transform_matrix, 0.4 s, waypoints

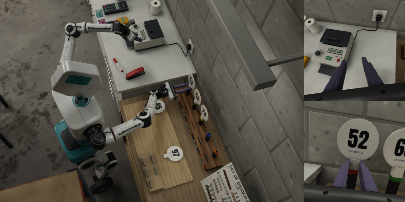R 799 -116 154, 97 -24 0, -24 -97 0, 25. L 618 291 360, 61 8 -79, 13 -99 0, 44. Base. Camera -90 -935 2058, 28 39 -88, 86 -51 4
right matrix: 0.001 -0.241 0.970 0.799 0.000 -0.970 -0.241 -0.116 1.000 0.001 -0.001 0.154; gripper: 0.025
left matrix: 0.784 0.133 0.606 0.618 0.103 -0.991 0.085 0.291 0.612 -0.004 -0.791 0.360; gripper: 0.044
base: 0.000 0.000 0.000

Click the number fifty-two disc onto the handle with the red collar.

right matrix: 0.003 -0.241 0.970 0.798 0.001 -0.970 -0.241 -0.116 1.000 0.002 -0.003 0.149; gripper: 0.042
left matrix: 0.781 0.134 0.610 0.618 0.106 -0.991 0.082 0.291 0.615 0.000 -0.788 0.360
